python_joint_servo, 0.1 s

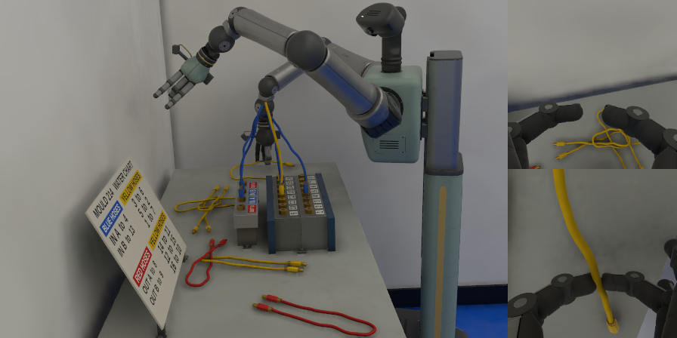R joints 116 35 -128 102 -63 15 -142, 543 -229 30, 2 0 -100, 44 -90 1, 2, tips 0 -5 129, 23 78 145, 0 15 130, -23 77 145. L joints 146 45 -120 94 -67 6 -131, 675 298 403, 71 0 -71, 0 -100 0, 17, tips 0 18 129, 23 -100 131, 0 -16 130, -23 -100 131. Torso joints 621. Base. Camera -74 1980 726, 28 -91 -30, -96 -27 -5
right.servo_j([2.026, 0.612, -2.239, 1.778, -1.106, 0.265, -2.486])
right.gripper.move(0.002)
right.move_thumb(0.000, -0.005, 0.129)
right.move_index(0.023, 0.078, 0.145)
right.move_middle(0.000, 0.015, 0.130)
right.move_ring(-0.023, 0.077, 0.145)
left.servo_j([2.555, 0.777, -2.097, 1.647, -1.172, 0.113, -2.284])
left.gripper.move(0.017)
left.move_thumb(0.000, 0.018, 0.129)
left.move_index(0.023, -0.100, 0.131)
left.move_middle(0.000, -0.016, 0.130)
left.move_ring(-0.023, -0.100, 0.131)
torso.move(0.621)
base.move(0.000, 0.000, 0.000)

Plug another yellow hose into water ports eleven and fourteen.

right.servo_j([1.973, 0.572, -2.254, 1.696, -1.083, 0.274, -2.536])
right.gripper.move(0.000)
right.move_thumb(0.000, 0.002, 0.124)
right.move_middle(0.000, 0.003, 0.124)
left.servo_j([2.556, 0.777, -2.097, 1.649, -1.173, 0.113, -2.284])
left.move_index(0.023, -0.104, 0.128)
left.move_ring(-0.023, -0.103, 0.129)
